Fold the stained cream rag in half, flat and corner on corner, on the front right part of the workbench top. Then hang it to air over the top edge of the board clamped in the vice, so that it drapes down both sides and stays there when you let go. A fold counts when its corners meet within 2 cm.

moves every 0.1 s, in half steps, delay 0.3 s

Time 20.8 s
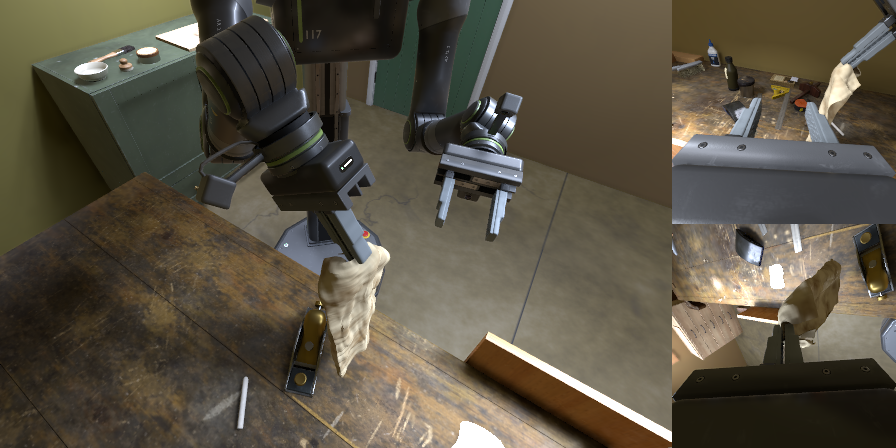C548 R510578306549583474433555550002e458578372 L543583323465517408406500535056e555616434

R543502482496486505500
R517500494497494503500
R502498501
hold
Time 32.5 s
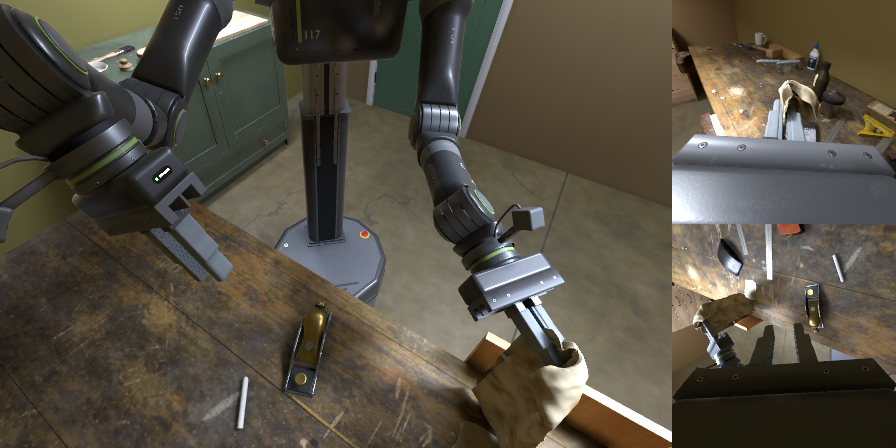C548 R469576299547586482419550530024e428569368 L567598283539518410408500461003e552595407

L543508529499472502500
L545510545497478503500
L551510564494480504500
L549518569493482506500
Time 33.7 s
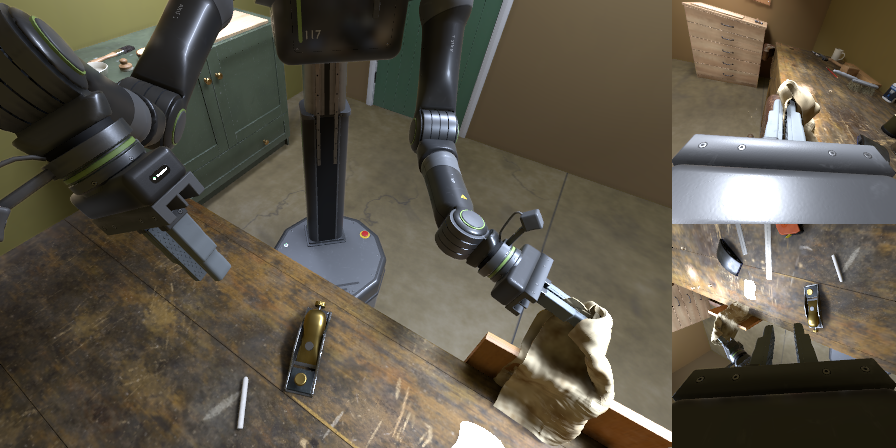C548 R469576299547587482419550531024e428569368 L594615306575515435438480424003e554604416

L508542514479496518500
L505526510485496512500
hold
hold
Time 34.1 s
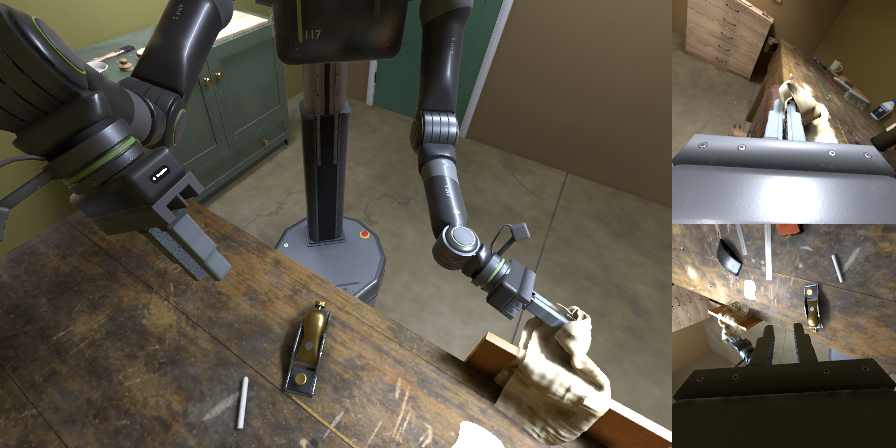C548 R469576299547587482419550531024e428569368 L596628310575514436446458427003e556606418

hold
hold
hold
R505498504 L502498505
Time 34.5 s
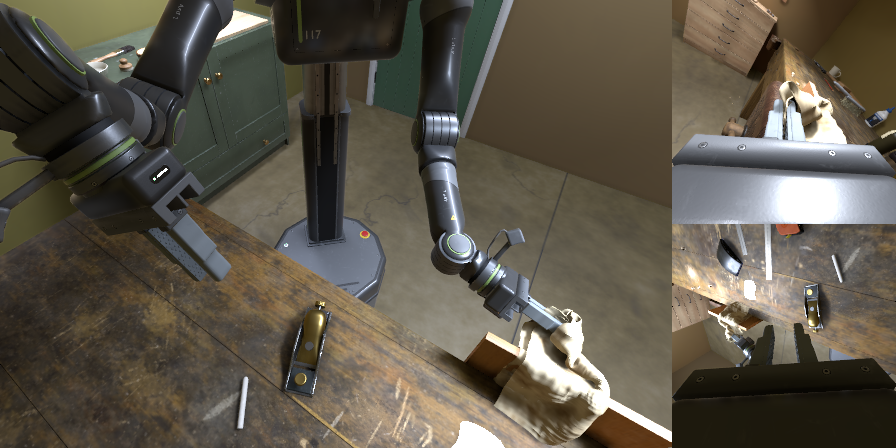C548 R469576299547587482419550531024e428569368 L597631310576513436449451429003e556605417

hold
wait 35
L505502508488500508500
L508508514477500515500
L509512516475500516500
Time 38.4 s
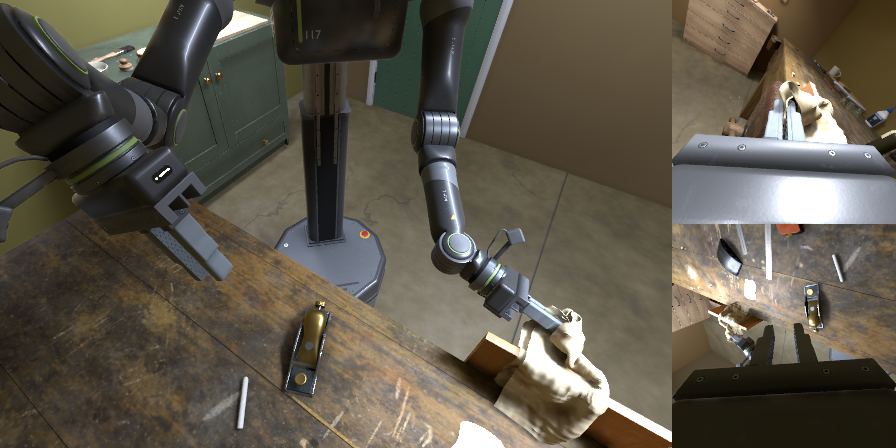C548 R469576299547587482419550531024e428569368 L597631311576513436449451429003e556605418

L508512514475500516500
L508512514475500516500
L510510514475500514500
L510510514477500515500
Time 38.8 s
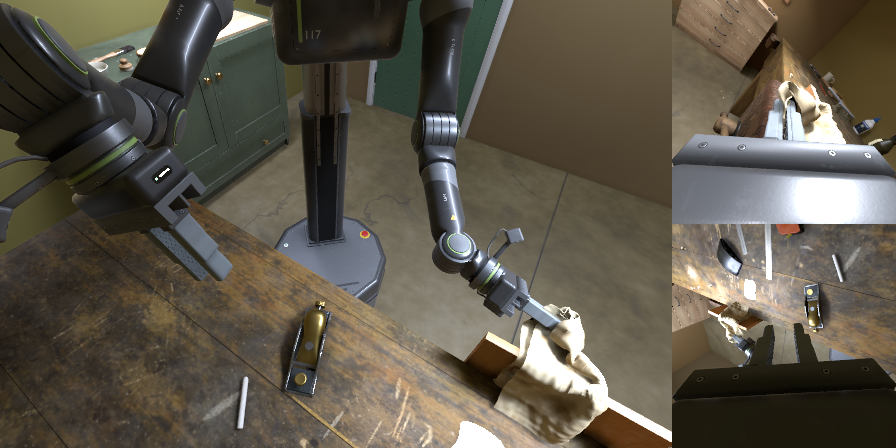C548 R469576299547587482419550531024e428569368 L598633312575511435454438437003e557607420

L508510514480502514500
L505506510486502508500
L502500505495500502500
hold
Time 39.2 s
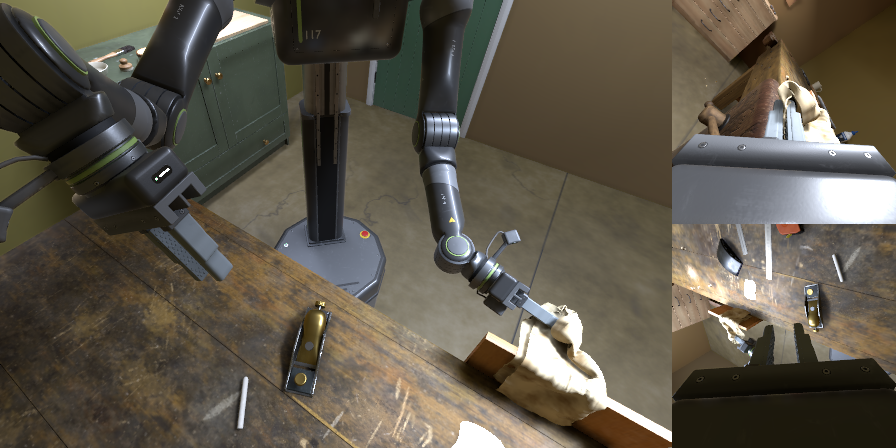C548 R469576299547587482419550531024e428569368 L600636314574508433462422449003e558609422

hold
hold
L500496504
hold
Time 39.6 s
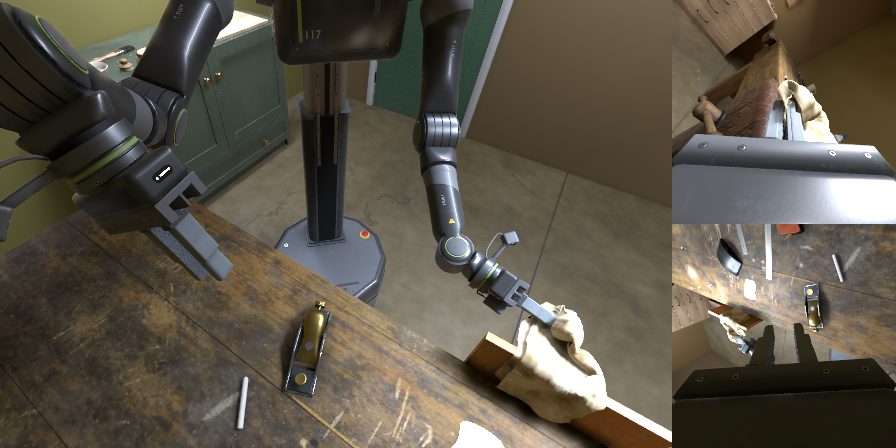C548 R469576299547587482419550531024e428569368 L600637315573507432465418454003e558609422

hold
hold
hold
hold
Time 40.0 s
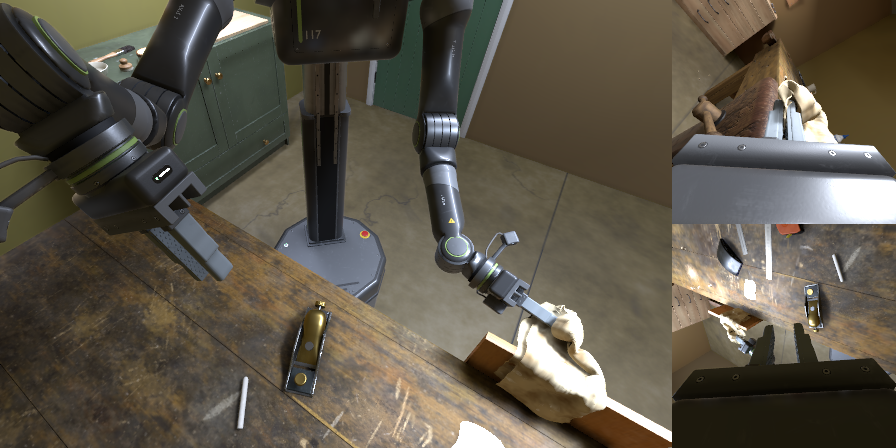C548 R469576299547587482419550531024e428569368 L600637315573507432465418454003e558609423

hold
hold
hold
hold
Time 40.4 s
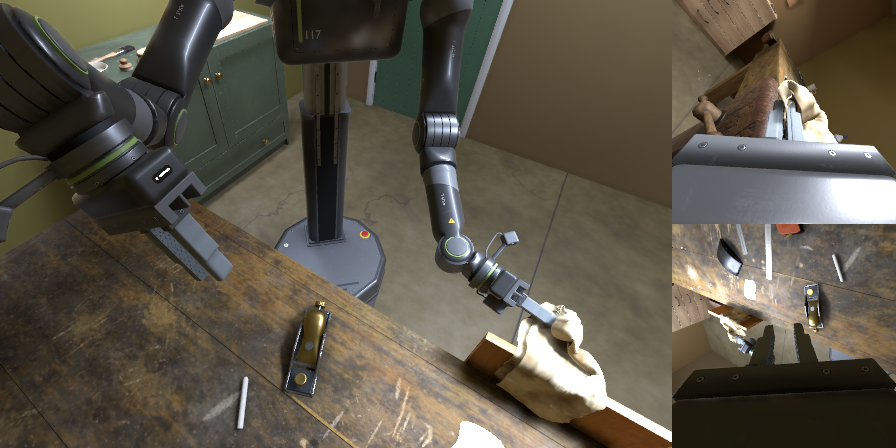C548 R469576299547587482419550531024e428569368 L600637315573507432465418454003e558609423

L500498504499500502540
L500498504499500502540
L500498504500500500540
L501496503500500500540
L501496503500500500537
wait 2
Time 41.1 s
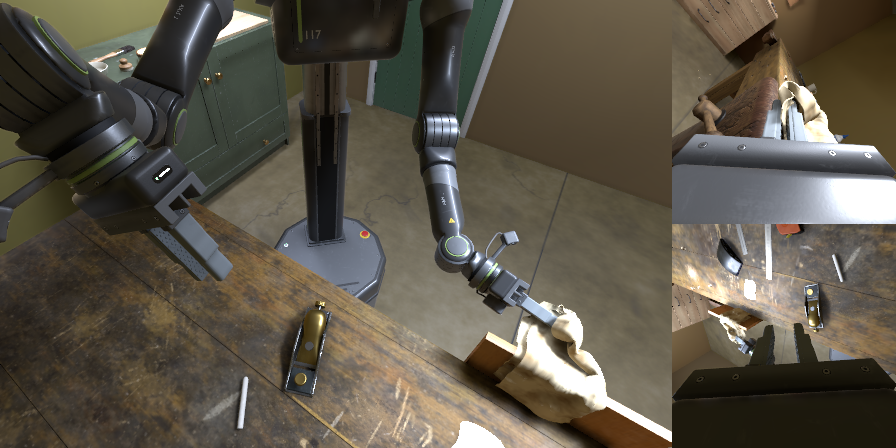C548 R469576299547587482419550531024e428569368 L600637315573507432465418454014e558609423

hold
hold
hold
L500498506
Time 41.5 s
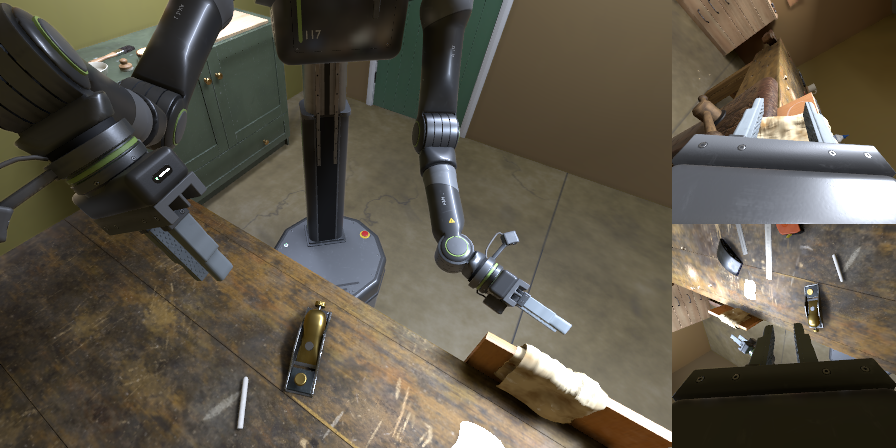C548 R469576299547587482419550531024e428569368 L600637315573507432465418454051e558609423

L495502519
L489504534
L493506548
L502506558
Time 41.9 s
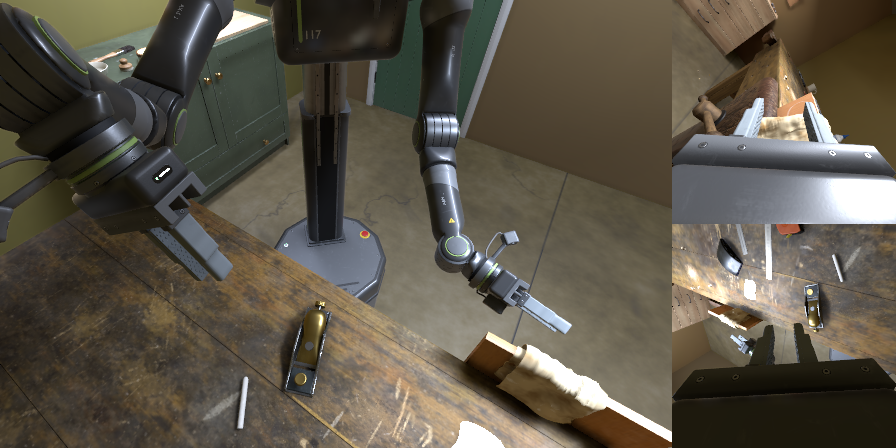C548 R469576299547587482419550531024e428569368 L600637315573507432465418454051e558609423

L513506562500502500500
L519502563500506500500
L523496558500516500500
L523490553498524499500
